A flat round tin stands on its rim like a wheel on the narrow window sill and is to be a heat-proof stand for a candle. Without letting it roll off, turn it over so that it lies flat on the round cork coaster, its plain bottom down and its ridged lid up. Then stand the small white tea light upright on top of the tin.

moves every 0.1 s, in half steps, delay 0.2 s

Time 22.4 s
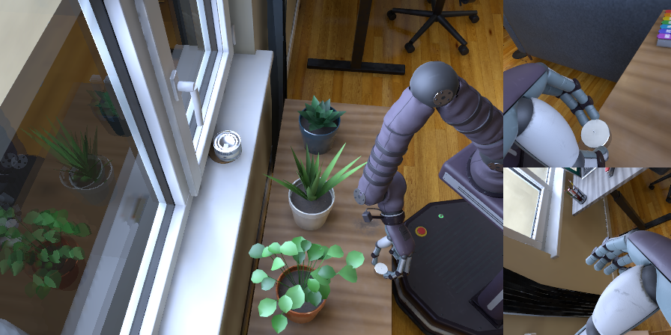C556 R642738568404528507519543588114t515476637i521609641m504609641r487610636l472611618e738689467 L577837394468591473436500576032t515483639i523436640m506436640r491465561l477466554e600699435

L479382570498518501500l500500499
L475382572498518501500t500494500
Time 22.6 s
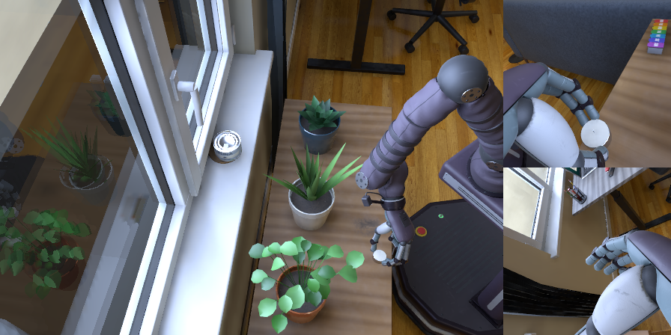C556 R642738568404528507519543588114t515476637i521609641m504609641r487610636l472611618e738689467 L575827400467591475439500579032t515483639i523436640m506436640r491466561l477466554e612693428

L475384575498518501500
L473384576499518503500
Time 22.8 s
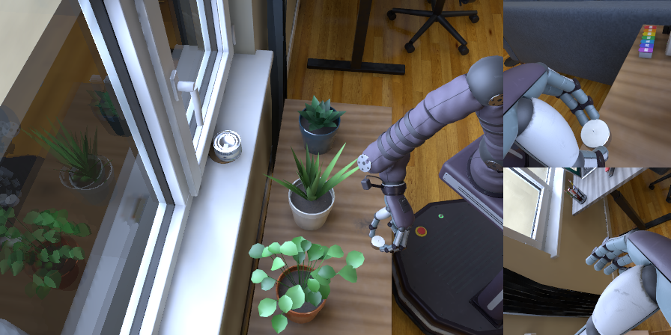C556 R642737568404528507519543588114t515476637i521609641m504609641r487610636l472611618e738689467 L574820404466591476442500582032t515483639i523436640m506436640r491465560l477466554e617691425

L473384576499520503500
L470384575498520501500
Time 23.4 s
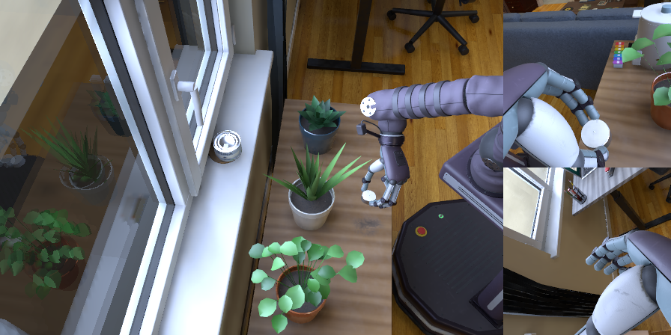C556 R642737568404528507519543588114t515476637i521609641m504609641r487610636l472611618e738689467 L565788425461590482458500591032t515483640i523436640m506436640r491465560l477466553e633690412

L442398577501518502500
L427408576500518500500
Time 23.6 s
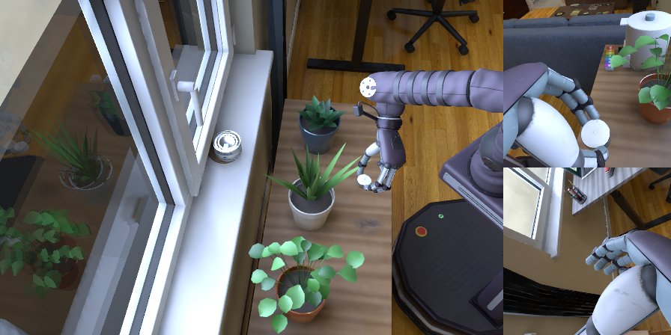C556 R642737568404528507519543588114t515476637i521609641m504609641r487610636l472611618e738689467 L561778432460590484464500593032t515483640i523436640m506436640r491465560l477466553e633690412

L413420570500518500500
L394446557500516500500
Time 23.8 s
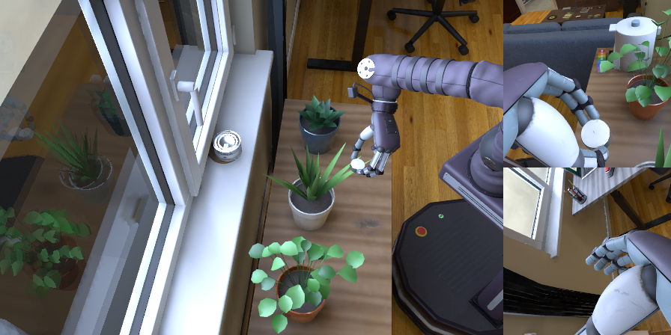C556 R642737568404528507519543588114t515476637i521609641m504609641r487610636l472611618e738689467 L556770438459590487468500595032t515483640i523436640m506436640r491465560l477466553e631689414

L379472545500514500500
L371492538500514500500
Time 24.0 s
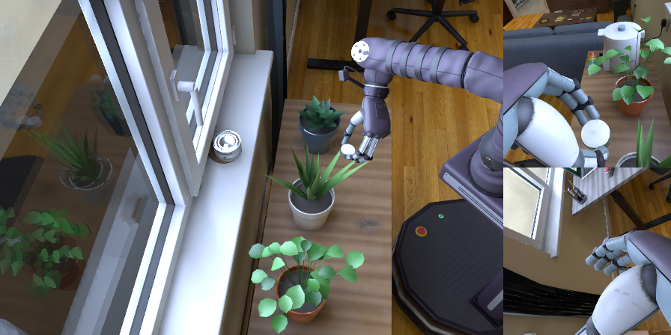C556 R642737568404528507519543588114t515476637i521609641m504609641r487610636l472611618e738689467 L550765443459591488472500596032t515483640i523436640m506436640r491465560l477466553e629689417

L367502536500516500500
L366504538501518502500
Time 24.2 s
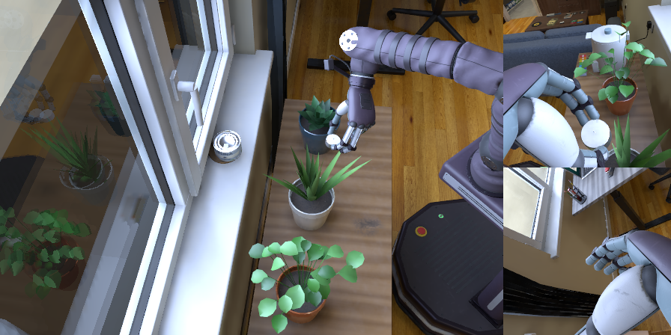C556 R642738568404528507519543588114t515476637i521609641m504609641r487610636l472611618e738689467 L540761447459591490476500597032t515483640i523436640m506436640r491465560l477466553e624689423

L366506538501520502500
L368506542501524502500
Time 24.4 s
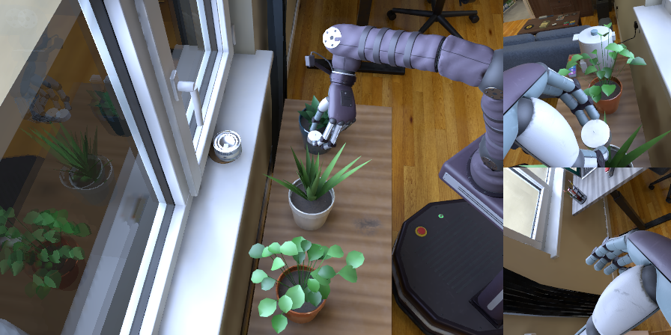C556 R642738568404528507519543588114t515476637i521609641m504609641r487610636l472611618e738689467 L525762451460591492482500598032t515483640i523436640m506436640r491465560l477466553e615691434

L370506541501526502500
L370506541499526503500
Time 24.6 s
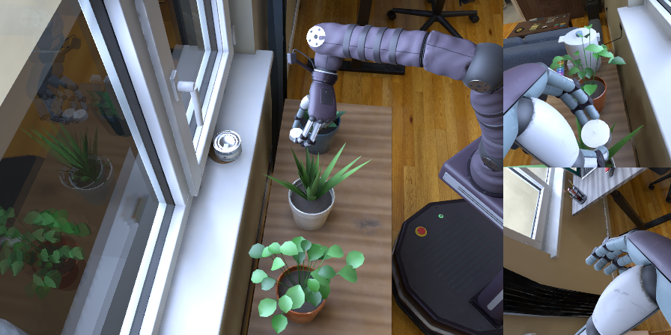C556 R642738568404528507519543588114t515476637i521609641m504609641r487610636l472611618e738689467 L514762454460591495487500599032t515483640i523436640m506436640r491465560l477466553e608694440

L371510543499528503500
L372518544501528502500
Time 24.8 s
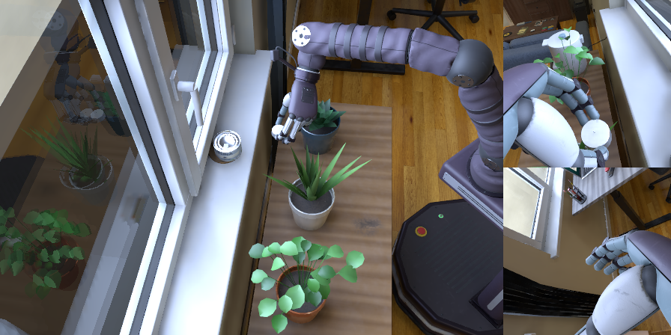C556 R642738568404528507519543588114t515476637i521609641m504609641r487610636l472611618e738689467 L505763457460592497493500600032t515483640i523436640m506436640r491465560l477466553e605696443

L375528542501528502500
L390544537502524504500t499494499m500504498r500500499
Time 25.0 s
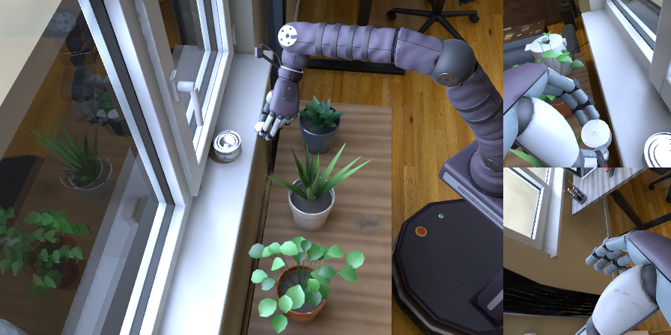C556 R642738568404528507519543588114t515476637i521609641m504609641r487610636l472611618e738689467 L491764462460592501503501600032t515483640i523436640m506436640r491465560l477466553e595703451

L411558530502520504500
L444558519
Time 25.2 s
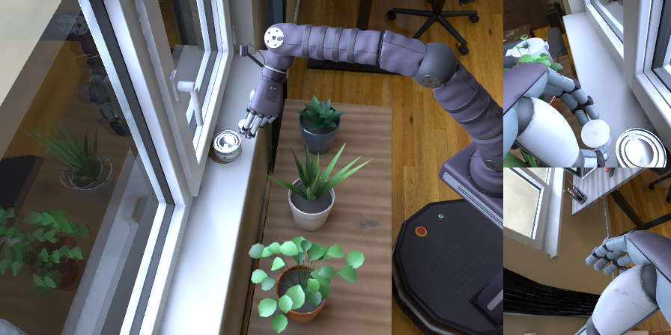C556 R642738568404528507519543588114t515476637i521609641m504609641r487610636l472611618e738689467 L480767466460592504511500599032t515483640i523436640m506436640r491465560l477466553e588710455

L473548508
L492528502
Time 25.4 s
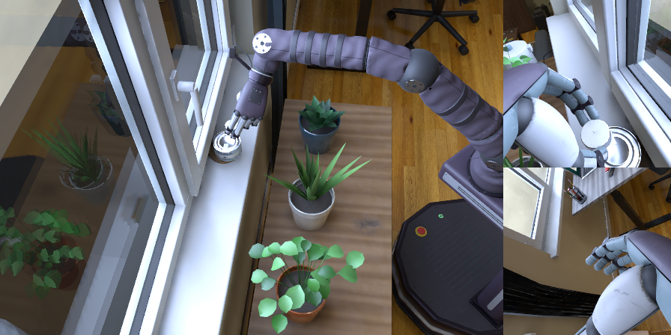C556 R642738568404528507519543588114t515476637i521609641m504609641r487610636l472611618e738689467 L472772468460592506516500599032t514483640i523436640m506437640r491465559l477466553e584716456

Lt500496499i500501500m500503499r500500501l500500501
Lr500501502
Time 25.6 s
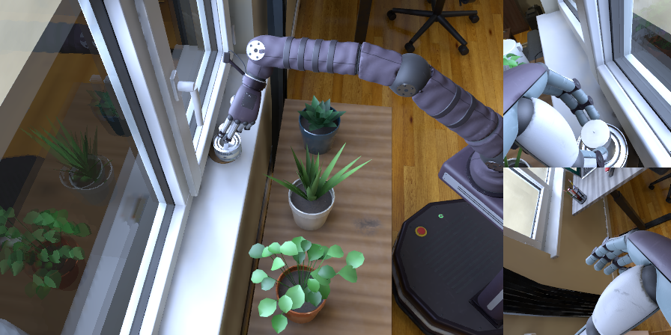C556 R642738568404528507519543588114t515476637i521609641m504609641r487610636l472611618e738689467 L470776469460591507517500598032t514483640i523436640m506437640r491465559l477466553e583717457

Ll500501502
Lr500501502
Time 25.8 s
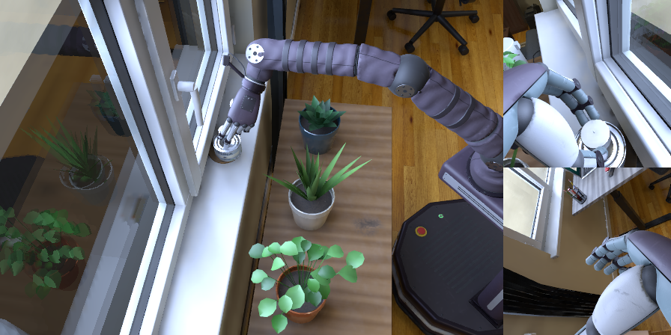C556 R642738568404528507519543588114t515476637i521609641m504609641r487610636l472611618e739689467 L470777469460591507518500598032t514483640i523436640m506437640r491465559l477466554e583717457

hold
hold
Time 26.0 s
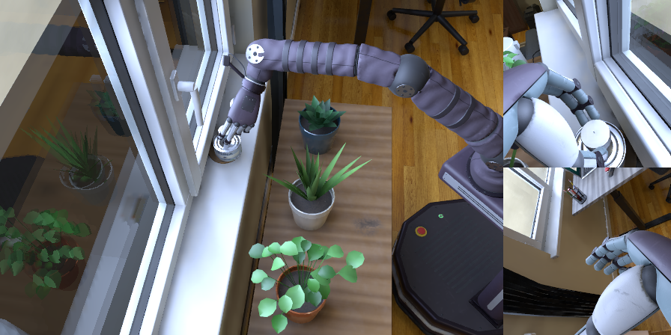C556 R642738568404528507519543588114t515476637i521609641m504609641r487610636l472611618e738689467 L470777469460591507518500598032t514484639i524436640m506437640r491466561l477466555e583717457

L504496498
L505496497
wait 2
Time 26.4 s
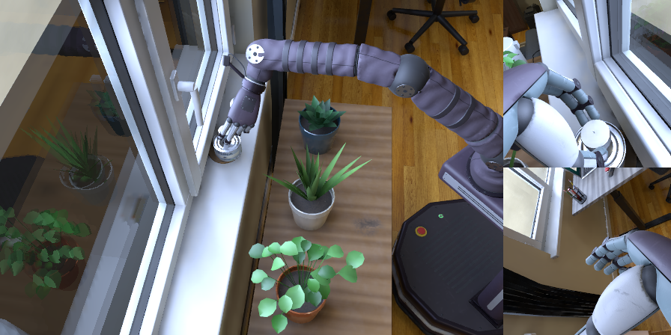C556 R642738568404528507519543588114t515476637i521609641m504609641r487610636l472611618e738689467 L470777469460591507518500598032t514484639i524436640m506437640r491466562l477467555e583717457

hold
L503506501
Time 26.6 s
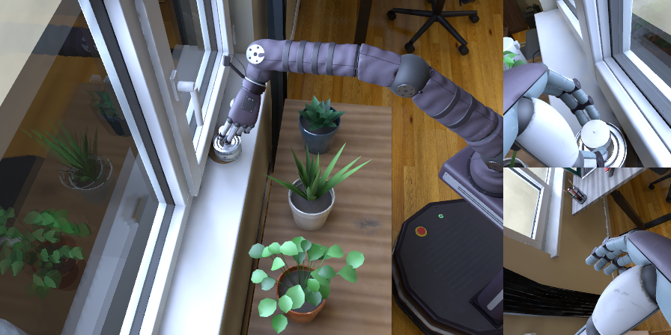C556 R642738568404528507519543588114t515476637i521609641m504609641r487610636l472611618e738689467 L470777469460591507518500598032t514484639i524436640m506437640r491466562l477467555e583717456

L502518499
L502532499
L502538499
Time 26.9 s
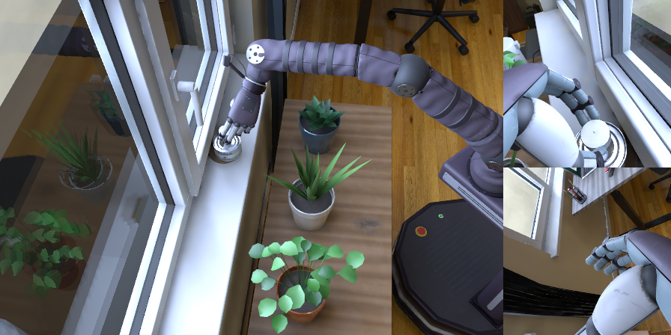C556 R642738568404528507519543588114t515476637i521609641m504609641r487610636l472611618e738689467 L470778469459591507518500598032t514484639i524436640m506437640r491466562l477467555e583717457

L502534499t501495500
L504524498e500504509
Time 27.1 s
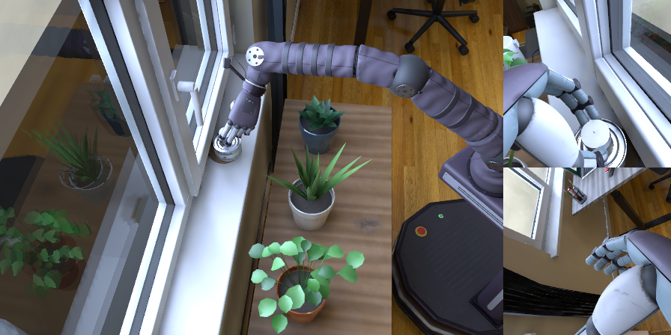C556 R642738568404528507519543588114t515476637i521609641m504609641r487610636l472611618e738689467 L470781469460591507518500598032t514484639i524436640m506437640r491466562l477467555e582718457

Le502500508
L504502500
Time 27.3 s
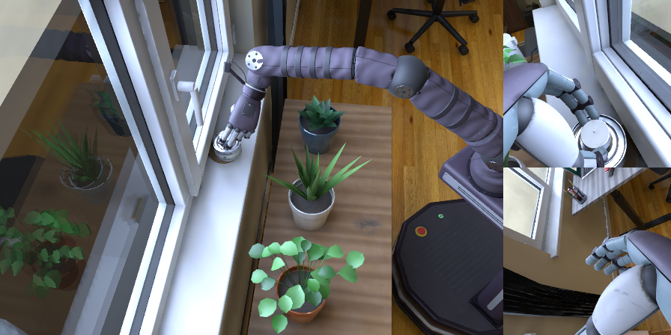C556 R642738568404528507519543588114t515476637i521609641m504609641r487610636l472611618e738689467 L470784469460591507518500598032t514484640i524436640m506437640r491466562l477467555e582718457

hold
hold
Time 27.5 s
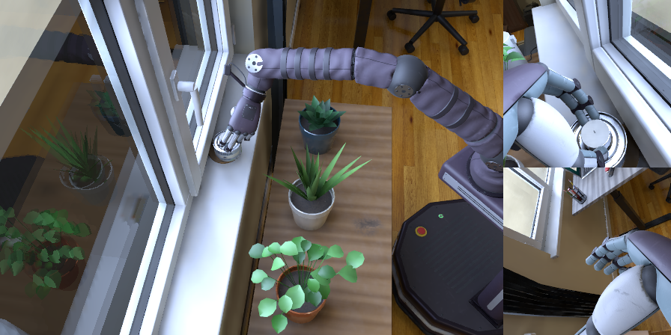C556 R642738568404528507519543588114t515476637i521609641m504609641r487610636l472611618e738689467 L470785469459591507518500598032t515484640i524436640m506437640r491466562l477467555e582718458

hold
Lt500497500m500502500
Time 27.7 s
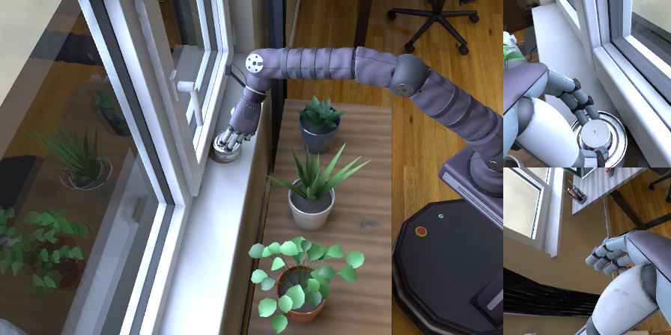C556 R642738568404528507519543588114t515476637i521609641m504609641r487610636l472611618e738689467 L470785469459591507518500598032t515484640i524436641m506437640r491466562l477467555e582718458

Lt500499500i500501500m500501500
Lt500501500i500499500m500499500
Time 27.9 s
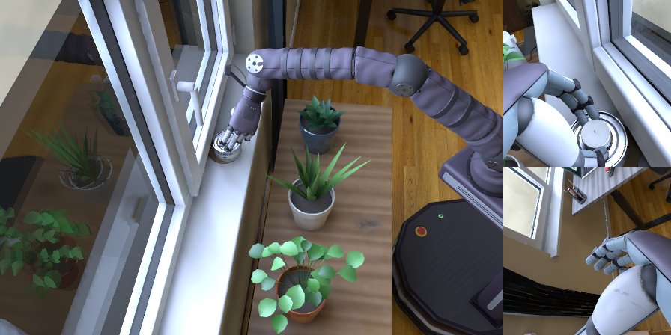C556 R642738568404528507519543588114t515476637i521609641m504609641r487610636l472611618e738689467 L470785469459591507518500598032t515484640i524436641m506437640r491466562l477467555e582718458

Lt500503500i500496500m500497500
Lt500505500i500494500m500494500
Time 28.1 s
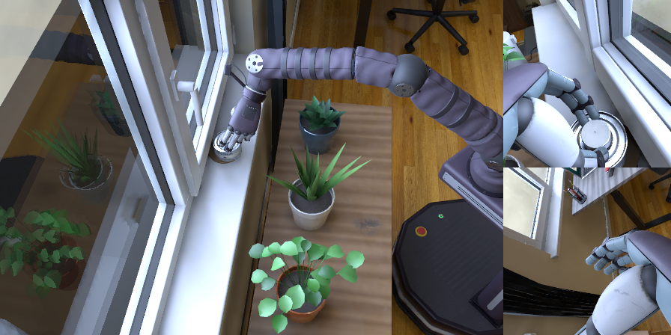C556 R642738568404528507519543588114t515476637i521609641m504609641r487610636l472611618e738689467 L470785469460591507518500598033t515484640i524436641m506437640r491466562l477467555e582718458

Lt500505500i500493500m500491501r500501504l500501503
Lt500502500m500491501r500502506l501501505
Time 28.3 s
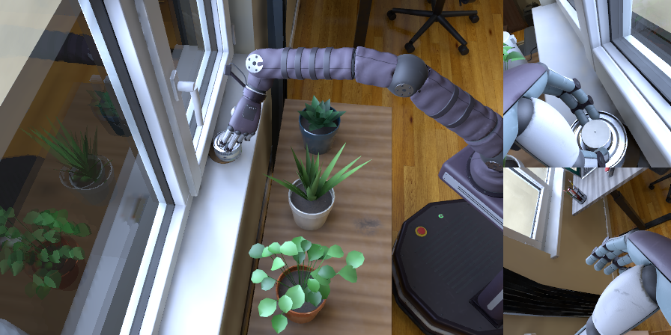C556 R642738568404528507519543588114t515476637i521609641m504609641r487610636l472611618e738689467 L470785469460591507518500598037t515486640i524433641m506435639r491466562l477467555e582718458

Lm500492501r500501506l501501505
L502496499t500504500i500495500m499489501l500501504
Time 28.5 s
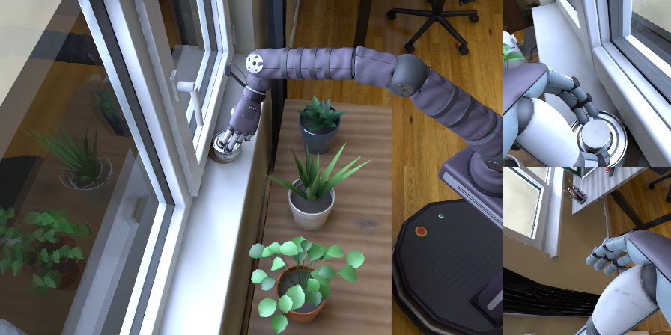C556 R642738568404528507519543588114t515476637i521609641m504609641r487610636l472611618e738689467 L470785469460591507518500598043t515489640i524430641m507432639r491466563l477467556e582718458

L504488498i500495500m499489501r500500502
L508476498
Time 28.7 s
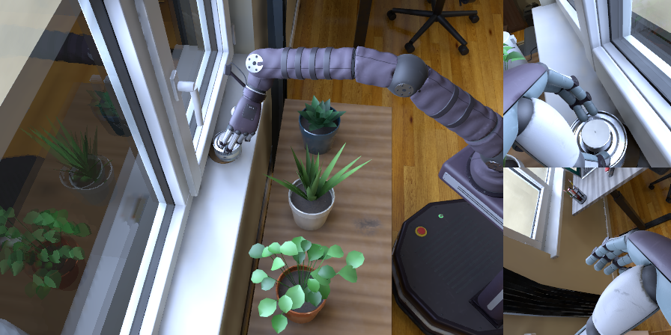C556 R642738568404528507519543588114t515476637i521609641m504609641r487610636l472611618e738689467 L470785469460591507518500598047t515489640i524428641m507426640r491467568l478468561e582718458

L517452498
L528430496499502503500t501506500i500494500m501498500
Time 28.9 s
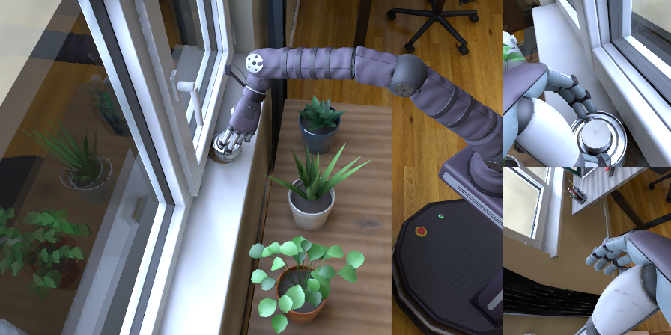C556 R642738568404528507519543588114t515476637i521609641m504609641r487610636l472611618e738689467 L470785469460591507518500598055t514492640i524424641m506420640r491467569l478468562e582718458

L546414493501502506500t501507500i500493500
L567412489501500511500i500494500
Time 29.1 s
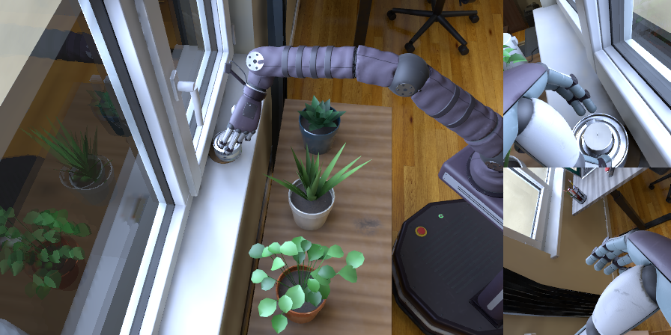C556 R642738568404528507519543588114t515476637i521609641m504609641r487610636l472611618e738689467 L471781469459591507518500598059t514493640i524423641m506416641r491468569l477468562e585715457

L585418486502500512500
L596426484503500514500
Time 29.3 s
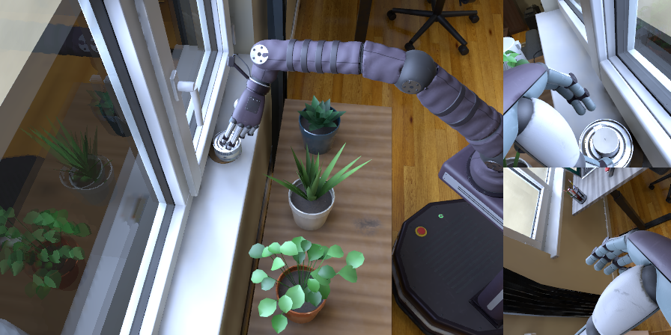C556 R642738568404528507519543588114t515476637i521609641m504609641r487610636l472611618e738689467 L475773468458590508518500598067t515499640i524417641m507415641r491468569l477468562e590709454

L596438484503500514500
L588448486503500514500
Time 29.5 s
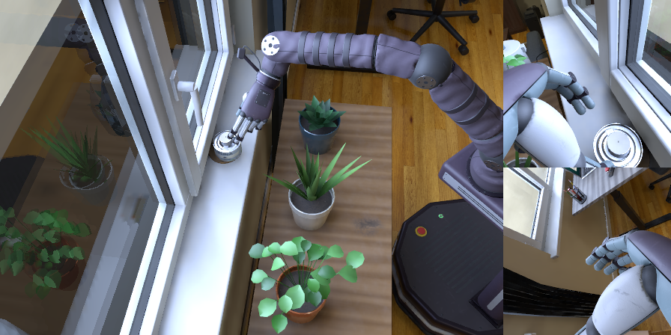C556 R642738568404528507519543588114t515476637i521609641m504609641r487610636l472611618e738689467 L482766467454588508518500598069t515500640i524416641m507415641r491468569l477468562e598701449

L568462491501500511500
L546472493
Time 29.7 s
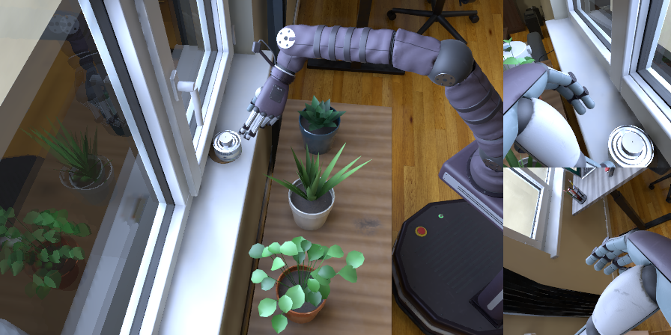C556 R642738568404528507519543588114t515476637i521609641m504609641r487610636l472611618e738689467 L490761466450586509518500598070t515500640i524416641m507415641r491468569l477468562e605696444

hold
L511492499
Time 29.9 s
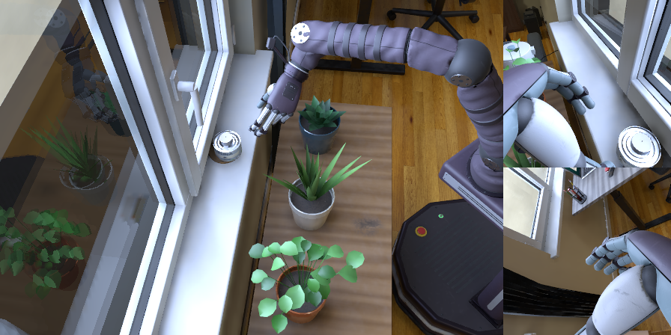C556 R642738568404528507519543588114t515476637i521609641m504609641r487610636l472611618e738689467 L495758465447584510519500598070t515500640i524416641m507415641r491468569l477468562e607694442

hold
hold
